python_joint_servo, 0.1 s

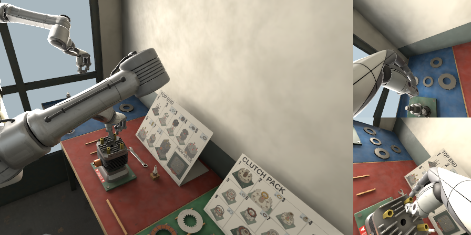R joints 112 33 -109 117 -128 46 -82, 490 45 1043, 0 0 -100, 84 55 0, 8, tips 16 33 134, 17 68 135, 7 47 80, -11 43 71. L joints 87 105 -84 122 -110 69 -107, 504 440 1169, 0 0 -100, -87 -50 0, 0, tips 19 -45 122, 20 -58 124, 7 -47 74, -11 -45 65. Torso joints 822. Base. Camera 155 -748 1757, 53 62 -58, 80 -59 11
right.servo_j([1.952, 0.568, -1.907, 2.050, -2.235, 0.796, -1.438])
right.gripper.move(0.008)
right.move_thumb(0.016, 0.033, 0.134)
right.move_index(0.017, 0.068, 0.135)
right.move_middle(0.007, 0.047, 0.080)
right.move_ring(-0.011, 0.043, 0.071)
left.servo_j([1.516, 1.826, -1.458, 2.126, -1.916, 1.202, -1.867])
left.gripper.move(0.000)
left.move_thumb(0.019, -0.045, 0.122)
left.move_index(0.020, -0.058, 0.124)
left.move_middle(0.007, -0.047, 0.074)
left.move_ring(-0.011, -0.045, 0.065)
torso.move(0.822)
base.move(0.000, 0.000, 0.000)

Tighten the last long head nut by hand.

right.servo_j([1.954, 0.570, -1.910, 2.049, -2.233, 0.793, -1.442])
right.move_thumb(0.016, 0.034, 0.134)
right.move_index(0.016, 0.067, 0.135)
right.move_ring(-0.011, 0.044, 0.071)
left.servo_j([1.517, 1.824, -1.457, 2.127, -1.916, 1.205, -1.865])
left.move_thumb(0.019, -0.047, 0.122)
left.move_index(0.020, -0.055, 0.123)
left.move_ring(-0.010, -0.045, 0.066)
